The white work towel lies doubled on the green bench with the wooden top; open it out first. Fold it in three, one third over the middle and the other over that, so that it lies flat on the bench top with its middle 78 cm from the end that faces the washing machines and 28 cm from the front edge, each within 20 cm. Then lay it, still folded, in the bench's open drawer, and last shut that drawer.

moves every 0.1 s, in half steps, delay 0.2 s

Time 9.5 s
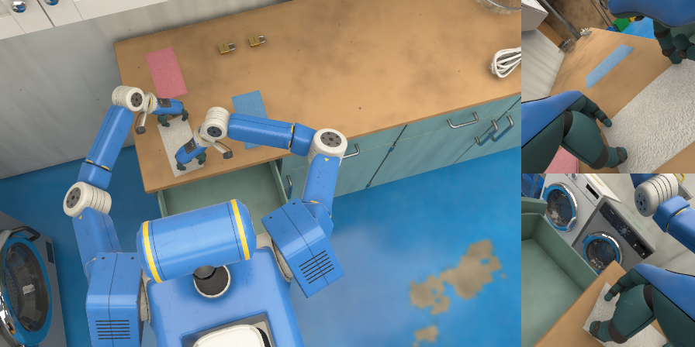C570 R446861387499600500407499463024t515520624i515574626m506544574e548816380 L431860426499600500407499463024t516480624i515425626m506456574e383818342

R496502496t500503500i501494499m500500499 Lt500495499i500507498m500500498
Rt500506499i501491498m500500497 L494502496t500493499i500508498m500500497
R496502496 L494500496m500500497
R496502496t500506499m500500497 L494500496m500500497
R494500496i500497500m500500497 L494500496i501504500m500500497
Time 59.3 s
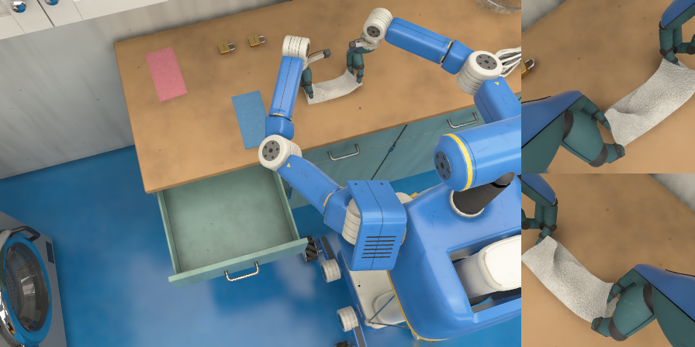C570 R580856465508577437469562572018t515524624i515570625m507544572e655799432 L540856451533577446521438424019t515476625i515429626m506457570e515816377

R500496502 L500496504m500500502
R498496506 L498494506502500500500m500500502
R496492516504500502500 L494492516504500500500
R492488524506500502500 L492488524508500502500
R494484524512500504500e492484500 L494484524512500504500
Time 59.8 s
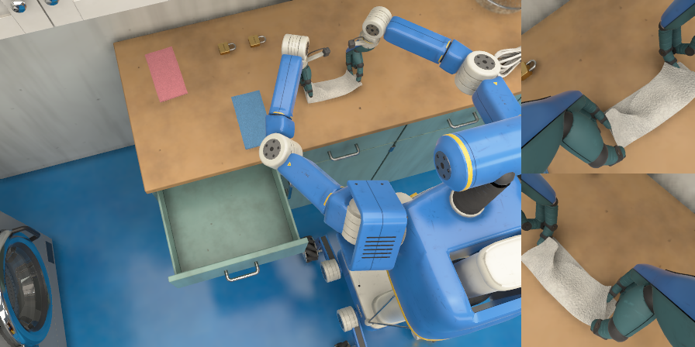C570 R579856466508577437469562572020t515522624i515571625m507544574e654798432 L540856452533577446521438424021t515478625i515428626m506457574e515816378

R496480516516500506500 L496480516518500506500
R500474510524500512500 L496474508524500508500
R500468504528500514500 L498468504530500508500
R502470500528500512500 L500470502528500508500
R502476500522500510500 L502476500522500506500
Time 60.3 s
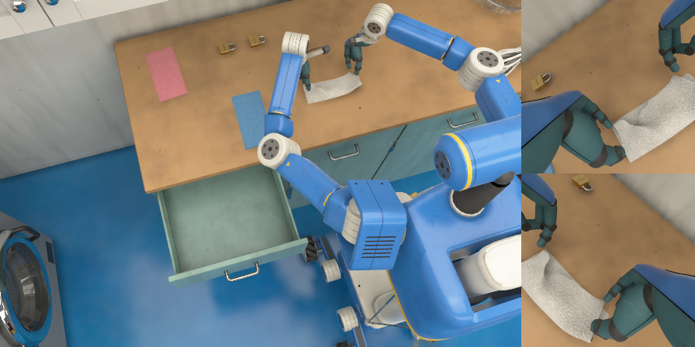C570 R578852471504585448465550579020t515522624i515571625m507544574e655795433 L538852457529585457523450417021t515478625i515428626m506457574e514814377

L502486500512500504500
R500494500
hold
hold
hold
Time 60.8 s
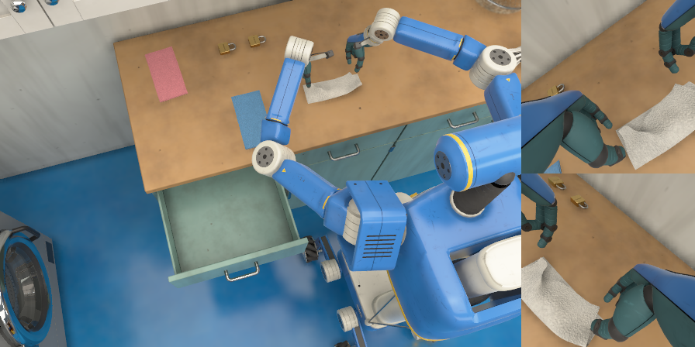C570 R577849472499591459463538585020t515522624i515571625m507544574e663794434 L538849458526591468524462411021t515478625i515428626m506457574e510816373

hold
L502496498
L502494498
hold
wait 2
R502506492514504506500t500497500i500503500 L506504490514502502500t501501500
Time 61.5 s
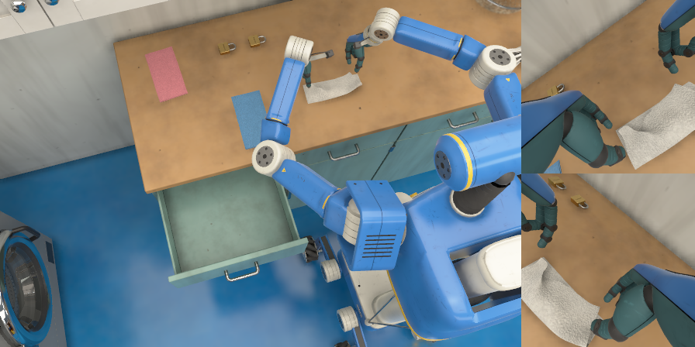C570 R577849472499591459463538585020t515522624i515571625m507544574e663794434 L538849458526591468524462411021t515478625i515428626m506457574e510816373

R502516488528508510500 L512514484526506506500
R502528480542512515500 L520524474542510509500t500501500
R502530474546514517500e550520497 L524526470550512511500e469548418
R502528474538512515500 L522526472546512509500
R502522476524506512500 L514522480534510508500
